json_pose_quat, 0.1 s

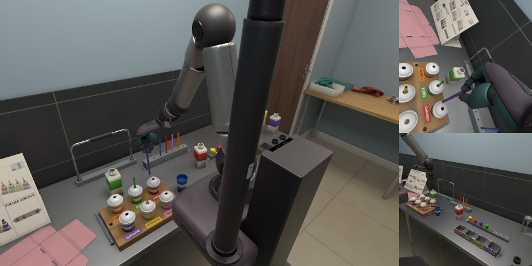R 440 82 283, 3 3 -100, 66 75 4, 0, tips 15 39 124, 16 57 126, 7 45 63, -10 43 57, -22 42 51. Base. Camera -253 426 828, 64 -57 -52, -64 -77 5
{"arm": {"position": [0.440, 0.082, 0.283], "rotation": [0.008, 0.355, 0.935, 0.020], "gripper": 0.000, "thumb": [0.015, 0.039, 0.124], "index": [0.016, 0.057, 0.126], "middle": [0.007, 0.045, 0.063], "ring": [-0.010, 0.043, 0.057], "little": [-0.022, 0.042, 0.051]}, "base": [0.000, 0.000, 0.000]}

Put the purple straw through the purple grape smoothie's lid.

{"arm": {"position": [0.400, 0.145, 0.291], "rotation": [0.008, 0.276, 0.961, 0.025], "thumb": [0.016, 0.048, 0.122], "index": [0.017, 0.049, 0.123], "middle": [0.007, 0.045, 0.064], "little": [-0.022, 0.042, 0.052]}}
